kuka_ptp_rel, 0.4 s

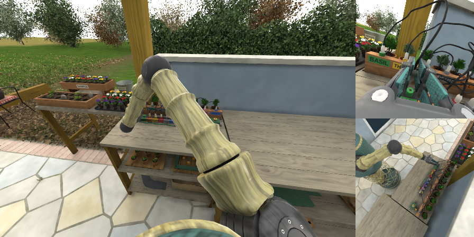R joints 117 6 16 88 44 80 147, 986 -298 119, 73 -69 -1, -69 -73 0, 12. Torso joints 569. Base. Head -36 35. Camera 122 -53 615, 66 -48 -57, -59 -81 0

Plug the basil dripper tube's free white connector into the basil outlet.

PTP_REL {A1 -0.47, A2 0.21, A3 -0.13, A4 -1.13, A5 -0.15, A6 -0.51, A7 -0.19}
GRIP(0.0)
